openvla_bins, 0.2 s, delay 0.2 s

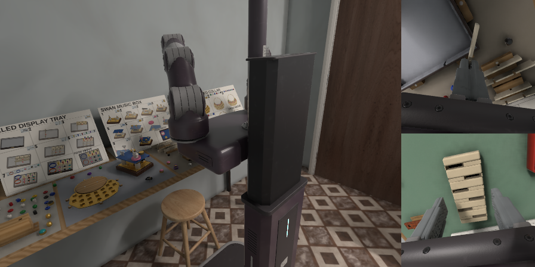R 367 -95 1387, 8 93 36, -81 27 -51, 70. L -103 28 1101, 8 94 34, -100 6 7, 3. Base. Camera 497, -7 -93 -36

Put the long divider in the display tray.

128 128 128 128 128 128 190 154 132 117 121 81 110 0 128 128 128
